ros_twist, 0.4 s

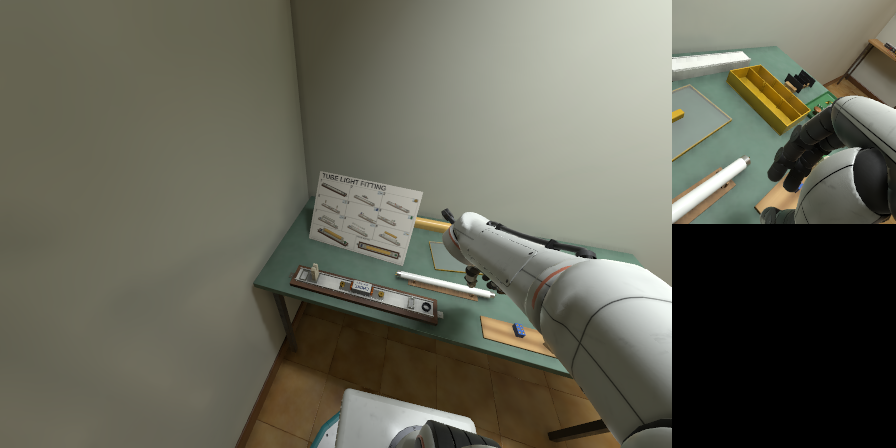R 483 -151 192, 15 -4 -99, 29 -95 9, 27, tips 21 42 177, 33 90 178, 9 91 178, -14 57 94, -30 55 84. Base. Camera 22 173 751, 73 15 -67, 20 -98 0

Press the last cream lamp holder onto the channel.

twist: {linear: {x: -0.048, y: -0.234, z: -0.023}, angular: {x: -0.15, y: 0.35, z: 0.22}}
gripper: {position: 0.028}
thumb: {thumb_x: 0.000, thumb_y: 0.000, thumb_z: 0.000}
index: {index_x: 0.000, index_y: 0.000, index_z: 0.000}
middle: {middle_x: 0.000, middle_y: 0.000, middle_z: 0.000}
ring: {ring_x: 0.000, ring_y: 0.000, ring_z: 0.000}
little: {little_x: 0.000, little_y: 0.000, little_z: 0.000}
cmd_vel: {linear: {x: 0.000, y: 0.000}, angular: {z: 0.000}}
